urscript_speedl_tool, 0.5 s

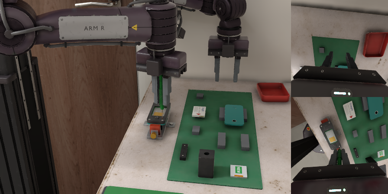R 26 397 834, 0 100 0, 88 0 -47, 13. L 224 431 1039, 0 100 0, 98 0 -20, 42. Base. Camera 496, -2 42 91, 100 4 0

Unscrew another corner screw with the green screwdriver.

speedl(in_tool([0.002, 0.002, -0.011, 0.00, -0.01, 1.51]), a=5) # right
rq_move(254) # right
speedl(in_tool([0.000, 0.000, 0.000, 0.00, 0.00, 0.00]), a=5) # left
rq_move(158) # left
set_base([0.000, 0.000, 0.000])
